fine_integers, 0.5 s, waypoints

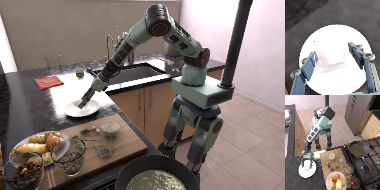R 594 -271 56, 60 -29 -75, -43 -90 0, 81. Camera 780 692 562, -46 -77 -45, -86 51 1
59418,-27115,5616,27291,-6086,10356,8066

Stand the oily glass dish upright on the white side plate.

59484,-27086,4354,27288,-6089,10358,6399
